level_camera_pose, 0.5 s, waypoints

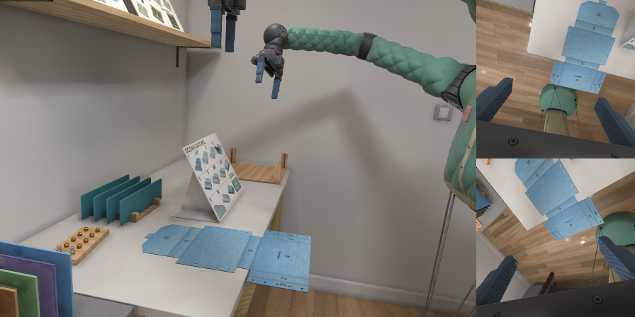R 102 27 1279, -12 88 -47, 54 45 71, 110. L -37 -72 858, 0 100 0, 21 0 98, 110. Base. Camera 517, 1 22 98, 100 -5 0
R525507570488588453554545571110 L491482465500600500521500598110 B500500500

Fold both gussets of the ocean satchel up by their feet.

R521523545478565427579555525110 L491482464
